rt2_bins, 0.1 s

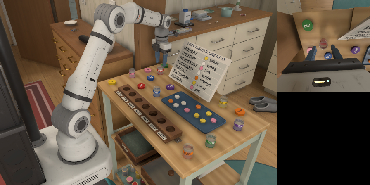R 636 199 71, 1 0 -100, 0 -100 0, 51. Base. Camera -87 -713 627, 45 71 -54, 84 -54 -2

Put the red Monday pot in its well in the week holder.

0 128 128 122 128 128 128 137 128 128 128
